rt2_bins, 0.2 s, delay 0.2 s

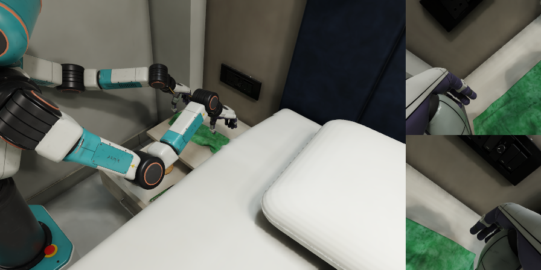R 770 -221 211, 1 0 -100, 99 -10 1, 60, tips 15 10 122, 21 85 123, 4 85 123, -12 85 119, -27 86 105. L 749 -20 211, 0 0 -100, -100 0 0, 60, tips 15 -10 122, 21 -85 123, 4 -85 123, -12 -86 120, -27 -87 105. Camera 28 -778 1035, 55 48 -69, 69 -73 4

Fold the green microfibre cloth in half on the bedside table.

0 128 128 128 128 128 128 92 128 128 128 128 128 128 128 128 128 128 128 128 128 128 128 128 128 128 128 128 128 90 128 128 128 128 128 128 128 128 128 128 128 128 128 128 128
